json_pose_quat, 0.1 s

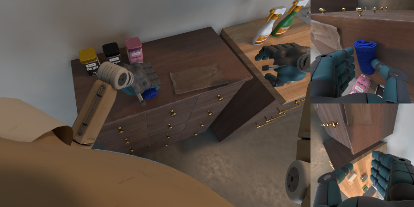R 716 -214 1095, 60 21 -77, 65 43 63, 57, tips 0 -43 181, 43 40 184, 14 40 184, -14 40 184, -43 40 184. L 464 264 1005, 58 -8 -81, -61 62 -50, 53, tips 0 43 181, 43 -36 184, 14 -36 184, -14 -36 184, -43 -36 184. Camera 78 28 1613, 44 21 -87, 43 -90 0
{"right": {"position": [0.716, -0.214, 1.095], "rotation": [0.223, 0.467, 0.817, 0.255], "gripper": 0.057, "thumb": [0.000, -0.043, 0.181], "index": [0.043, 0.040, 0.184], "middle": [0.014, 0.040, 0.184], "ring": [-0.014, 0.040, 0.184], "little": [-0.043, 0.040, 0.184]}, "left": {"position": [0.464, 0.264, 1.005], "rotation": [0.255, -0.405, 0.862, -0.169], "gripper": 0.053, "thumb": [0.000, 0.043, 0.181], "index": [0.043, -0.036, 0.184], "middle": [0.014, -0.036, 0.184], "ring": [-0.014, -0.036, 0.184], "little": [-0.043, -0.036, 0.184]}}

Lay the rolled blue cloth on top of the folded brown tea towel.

{"right": {"gripper": 0.058}, "left": {"position": [0.463, 0.264, 1.000], "gripper": 0.031, "thumb": [0.000, 0.030, 0.181], "index": [0.043, -0.023, 0.184], "middle": [0.014, -0.023, 0.184], "ring": [-0.014, -0.023, 0.184], "little": [-0.043, -0.023, 0.184]}}
